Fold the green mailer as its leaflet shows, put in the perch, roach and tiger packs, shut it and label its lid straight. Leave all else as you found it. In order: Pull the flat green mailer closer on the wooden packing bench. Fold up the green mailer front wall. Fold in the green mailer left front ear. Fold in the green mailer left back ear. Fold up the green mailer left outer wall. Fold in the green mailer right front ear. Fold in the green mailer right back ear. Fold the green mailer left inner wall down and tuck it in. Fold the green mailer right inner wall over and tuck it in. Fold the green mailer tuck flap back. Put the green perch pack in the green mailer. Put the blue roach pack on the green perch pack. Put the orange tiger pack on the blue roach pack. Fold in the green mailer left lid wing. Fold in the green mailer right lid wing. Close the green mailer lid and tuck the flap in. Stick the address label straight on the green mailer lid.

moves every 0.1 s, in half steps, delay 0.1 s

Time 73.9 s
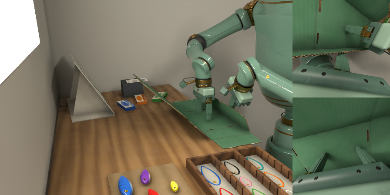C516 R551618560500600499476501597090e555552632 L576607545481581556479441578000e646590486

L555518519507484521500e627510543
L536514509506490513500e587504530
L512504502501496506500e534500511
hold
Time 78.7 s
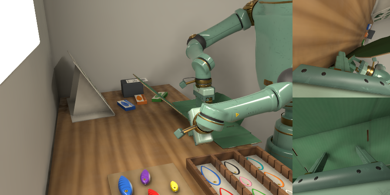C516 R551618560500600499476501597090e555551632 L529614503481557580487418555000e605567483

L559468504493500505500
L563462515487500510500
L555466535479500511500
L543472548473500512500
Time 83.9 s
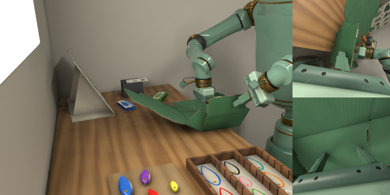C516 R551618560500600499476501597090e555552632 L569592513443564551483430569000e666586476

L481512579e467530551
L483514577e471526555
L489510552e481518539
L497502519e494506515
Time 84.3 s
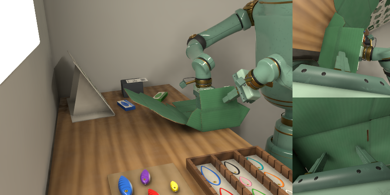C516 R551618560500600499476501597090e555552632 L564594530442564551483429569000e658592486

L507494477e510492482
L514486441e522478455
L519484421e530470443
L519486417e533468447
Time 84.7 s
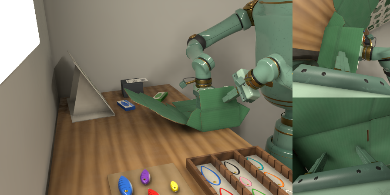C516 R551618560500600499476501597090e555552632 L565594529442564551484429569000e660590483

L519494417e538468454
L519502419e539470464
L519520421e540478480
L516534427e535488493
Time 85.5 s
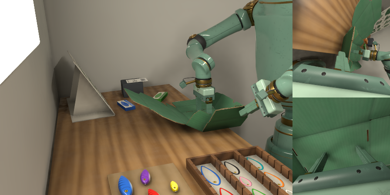C516 R551618560500600499476501597090e555552632 L572596499442563552484429569000e673582473

L516466484495500495500
R505506505502500500495 L526434470490502489500
R506472513498500498500 L507422481481506482500e459420409
R503432524494500499494 L480424503474510475510e406410406
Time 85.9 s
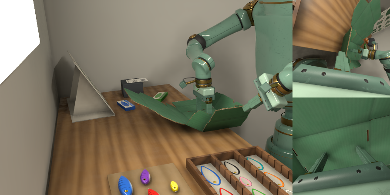C516 R551618560500600499476501597090e555552632 L574592496444566550482431570000e673576466

R502404528492500497500 L466446531470510470500e366432438
R504400530492500497485 L463472556465508469509e342464484
R516410542487500496500 L464494574466508470500e338480515
R531428560479500493481 L467508583468508472513e345476532
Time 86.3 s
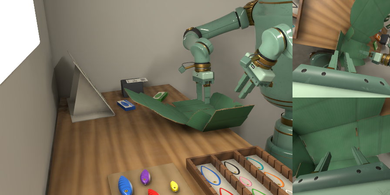C516 R552601565501600493476507597064e552542641 L569579501464586537475453585020e647563453

R545454574473500492500 L468518589470508474500e357474546
R556478585468500490481 L468522591470508476525e367470559
R563490588466500489500 L470528589475508477500e383474571
R563494588464500489484 L470536587479506481525e404486580
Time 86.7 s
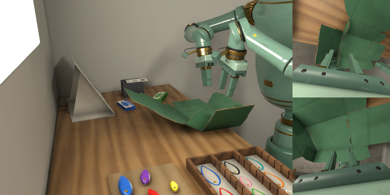C516 R558591577504597477476523594031e558541666 L562581518481596520473476593046e616558463

R561506588466500491500 L470544585482506484500e421498586
R557522587470498490490 L471550583484504486506e438508590
R549546578475498491500 L479568568490504489500
R539570563479500495500 L486586544495502495500
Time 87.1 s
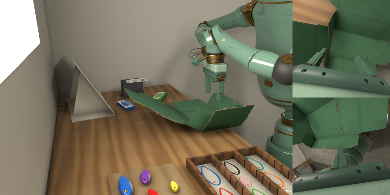C516 R572592598511587452479549584000e580539695 L555591538498600503476497597090e598556481

R528586524487500496500 L493600523
R516590484 L498606512e538572539
R508566471 L499590504e538560529
R504528485500500500500 L500562502
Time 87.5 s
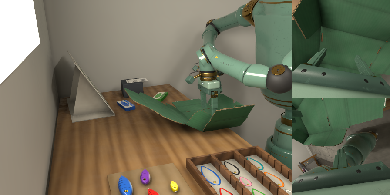C516 R578609603514581443481559579000e590541701 L553611545501600499477501597090e601567493

L504534499
L504514499
hold
hold
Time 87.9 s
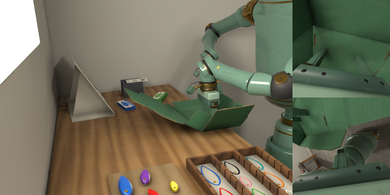C516 R579612602514581443481559579000e589544699 L552619545500600500477500597089e604572495

R476502487 L504512497
R450502477 L504514497
R436488477
R435476481
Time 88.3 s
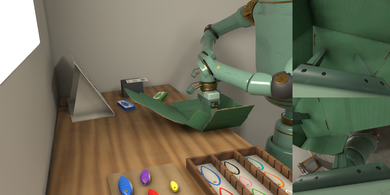C516 R574612600514581443481559578000e586546697 L552619545499600500477500597089e604572495

R442476472 L502514500
R451472456
R474472441
R495478434
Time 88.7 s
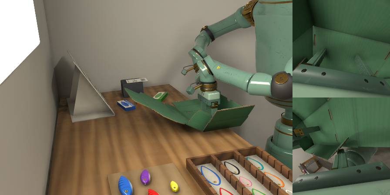C516 R562607594514581443481559579000e579547691 L552619545500600500476500597089e604572495

R517488435
R536500440
R547514449498502500500
R549524459e494528473
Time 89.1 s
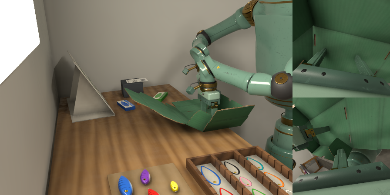C516 R565604580514581443480558579000e573552682 L552619545500600500476500597089e604572495

R533518475
R506504497
R469486523
R442476545
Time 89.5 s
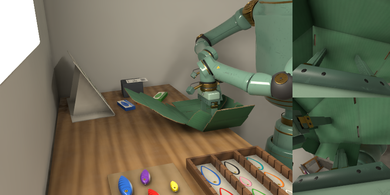C516 R571607575513581443481559579000e572556678 L552619545500600500476500597089e604572495

R443484571
R457496585
R444492573492500497500
R418484550483498494500
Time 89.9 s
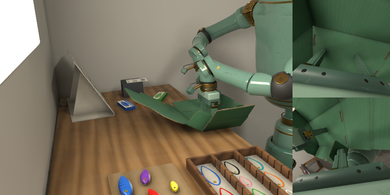C516 R562604586513581443481559579000e576548688 L552619545500600500476500597089e604572495

R400480538479500495500
R398480535479500495500
R398490520479500495500
R395502503481500497500
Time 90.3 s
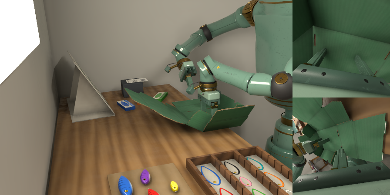C516 R542601598516572432483570570000e577545690 L552619545500600500476500597089e604572495

R395514486483500496500
R404520477488500498500
R439514480494500499500
hold
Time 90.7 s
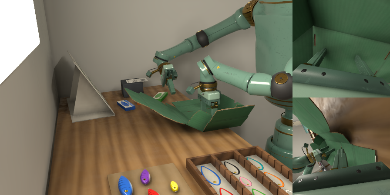C516 R520602597519562423485579560000e569552677 L552619545500600500476500597089e604572495

R498502498
hold
R494504497
R463516481494500499500
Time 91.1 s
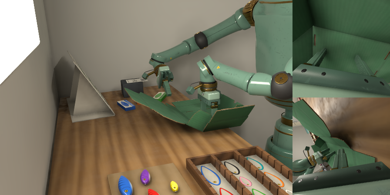C516 R517603596519561423485579559000e568553674 L552619545500600500476500597089e604572495

R438532460490500497500
R461552437
R500558429
R528530468501502504500
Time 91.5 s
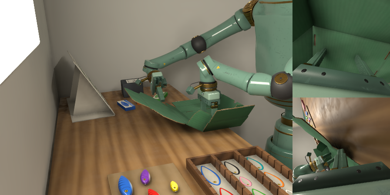C516 R509609588520557420486582555000e562557659 L552619545500600500476500597089e604572495

R547498504501500504500
R562478509507498509500
R563466499510498515500e526472581
R562466481515498520500
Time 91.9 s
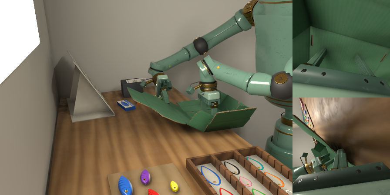C516 R515609586515559421484580557000e566558667 L553619545500600500477500597089e604572495

R557474462521500523500
R546486439524500525500
R532500427524502525500
R517518423523504521500
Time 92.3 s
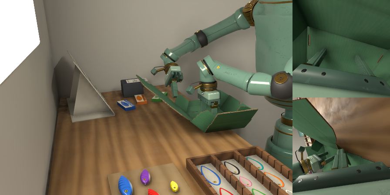C516 R524601582502571430472568568000e567550676 L553619546500600500477500597089e604572495

R507540422522504515500
R501562433519500507500
R490554445513500504500
R492530469
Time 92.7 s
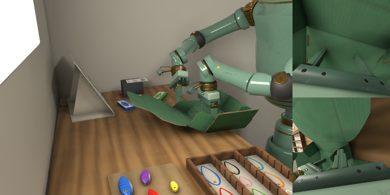C516 R525606567492580441467554577000e561551664 L553619546500600500477500597089e604572495

R501508490
R510484517
R517468538
R509468551
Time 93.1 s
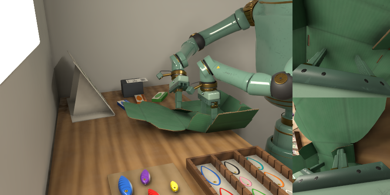C516 R525608565491582443466551579000e560552661 L553619546500600500477500597089e604572495

R498476559
R489486562
R482492561
R487496538
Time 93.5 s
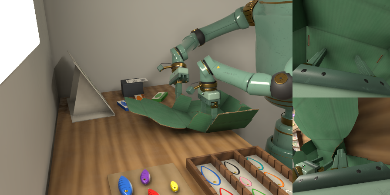C516 R526603577490582443466551579000e563548672 L553619546500600500477500597089e604572495

R494500513
hold
hold
hold
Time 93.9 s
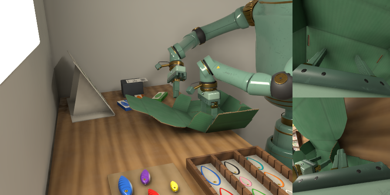C516 R524602582491582443466551579000e565547675 L553619546500600500477500597089e604572495

hold
hold
R498502498
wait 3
R507476507508478503516
R514452512515456506531
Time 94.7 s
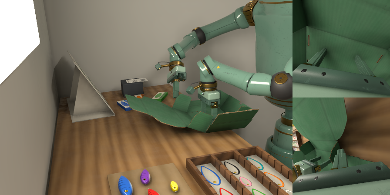C516 R524602582492582444465550579000e565547675 L553619546500600500477500597089e604572495

R518446510519446509500
R519458505519444509516
R518470499521444507500
R515482494521444507515
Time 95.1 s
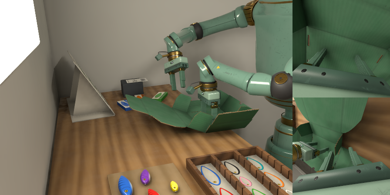C516 R528592584505589455433537565047e561540673 L553619546500600500477500597089e604572495

R514490488521444509500
R516496486519444509516
R516500486519446507500
R514504484519446507515
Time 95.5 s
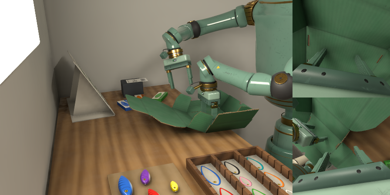C516 R531591582513594470412525541078e556537664 L553619546500600500477500597089e604572495

R516506482521444509500
R514506482519446509516
R516506482519446509500
R514506484519450509500
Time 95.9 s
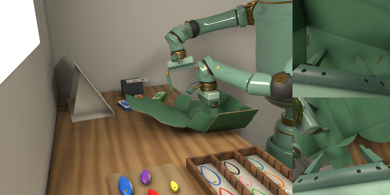C516 R535592578515598490401516505109e552535652 L553619546500600500477500597089e604572495

R509504489513468506500
hold
R498500500
hold
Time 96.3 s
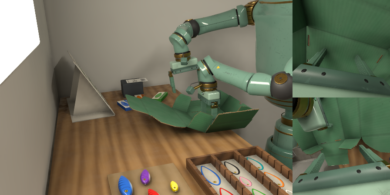C516 R537593576512599502402512482109e550534645 L553619546500600500477500597089e604572495

R500504500500500498500
R502522500501500492500
R506536499502500486500
R516528502
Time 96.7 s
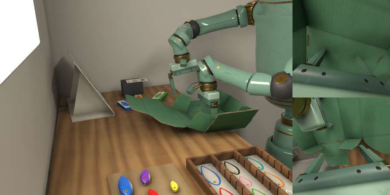C516 R537594576514599503403514482109e550535644 L553619546500600500477500597089e604572495

R525510505500500500500
R531502506499500506500
R535504505499500506500
R537506507
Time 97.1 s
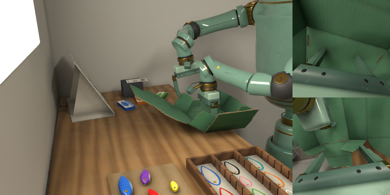C516 R542597577514599502403514482109e551537646 L553619546500600500477500597089e604572495

R537508507
R537510507
R539512507501500492500
R538514509502500488500
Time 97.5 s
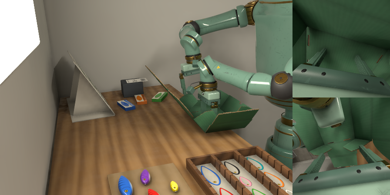C516 R549596578511599502402511482109e551536649 L553619546500600500477500597089e604572495

R538516509504500485500
R535518507504500483500
R533522505504500483500
R519524505500500498500
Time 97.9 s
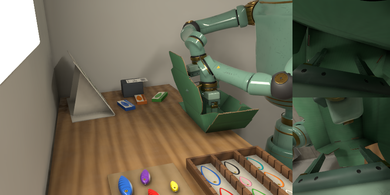C516 R557597580517598503403518483107e551536650 L553619546500600500477500597089e604572495

R506526503498500512500
R496522501 L501514496
R488518500500500500493
R484518498
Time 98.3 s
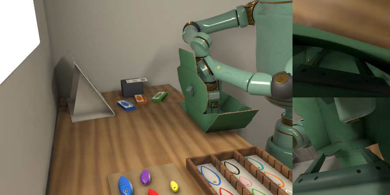C516 R559599580511599502402511483107e552538651 L553619546499600500477500597089e604572495

R482518499502500498486
R479520497500500502500
R481518497499498506489
R479522497498498512500
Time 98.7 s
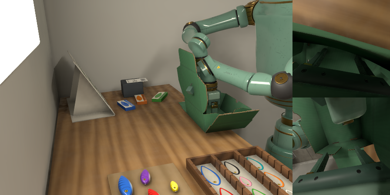C516 R555600579509600501402509483072e552538651 L553619546499600500477500597089e604572495

R482522499498500516489
R488526500498500514500
R494524501498500512487
hold
